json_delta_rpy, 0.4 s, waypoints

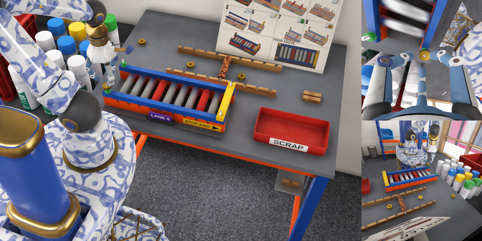R 336 95 128, 0 0 -100, -99 15 0, 39, tips 0 -28 147, 24 14 147, -23 14 146. Base. Camera -529 -518 1077, 61 25 -75, 36 -93 -1

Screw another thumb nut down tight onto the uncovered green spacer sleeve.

{"arm": {"position": {"x": 65.0, "y": 6.7, "z": 6.9}, "rotation": {"roll": 0.2, "pitch": 0.2, "yaw": 36.8}, "thumb": {"thumb_x": 0.0, "thumb_y": 0.0, "thumb_z": 0.1}, "index": {"index_x": 0.1, "index_y": -0.4, "index_z": 0.1}, "middle": {"middle_x": -0.3, "middle_y": 0.1, "middle_z": 0.1}}}
